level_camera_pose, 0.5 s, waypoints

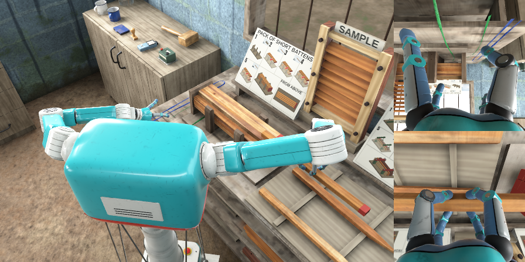R 372 1090 852, -1 100 0, 13 0 99, 41, tips 0 -25 121, 25 0 121, 0 29 122, -29 0 122. L -252 1160 1240, 61 64 47, -79 54 29, 100, tips 0 57 123, 90 0 114, 0 -57 123, -90 0 114. Base. Camera 2093, -4 71 70, 100 6 0
R593773463499600500513500599041t500500500i500500500m500500500r500500500 L437790560561564547421554529100t500500500i500500500m500500500r500500500 B500500500

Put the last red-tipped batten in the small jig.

R563771501499600501513500599026t500509496i487497494m503486495r513497495 L437790560561564547421554530099i504500496r496500497
